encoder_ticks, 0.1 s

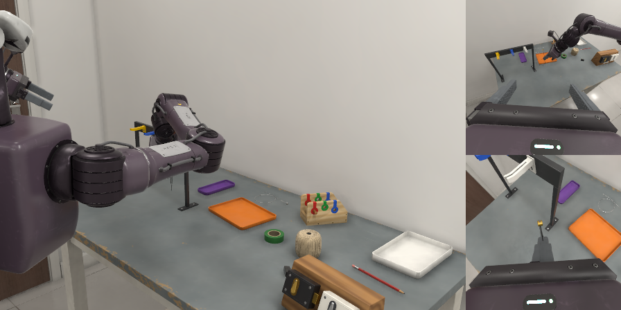R joints 84 22 -75 69 -65 -24 -73, 710 -58 205, 56 19 -81, 33 -94 0, 0. L joints 98 81 -62 112 -64 29 -93, 507 234 436, 50 -67 -55, -81 -59 -2, 110. Torso joints 734. Base. Camera -729 -782 777, 89 32 -32, 34 -94 0
3005,2304,1197,2831,1308,1776,1212,0,3159,2969,1345,3324,1322,2378,985,110,734,0,0,2048

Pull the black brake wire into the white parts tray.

3005,2303,1197,2831,1308,1776,1212,0,3159,2969,1345,3323,1322,2379,985,110,734,-5,-59,2080
